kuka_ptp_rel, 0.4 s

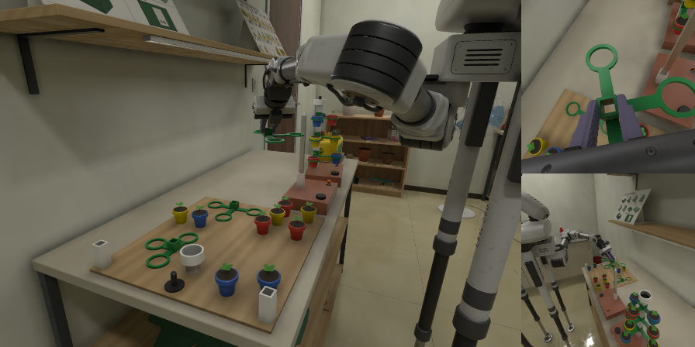R joints -77 107 77 133 70 44 -3, 659 -88 296, 39 -57 -72, -82 -57 1, 24. Torso joints 643. Base. Camera 329 758 434, 37 -88 -30, -92 -39 1

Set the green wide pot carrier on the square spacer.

PTP_REL {A1 13.05, A2 0.18, A3 -5.96, A4 -4.98, A5 -8.82, A6 6.48, A7 7.30}
GRIP(19.5)
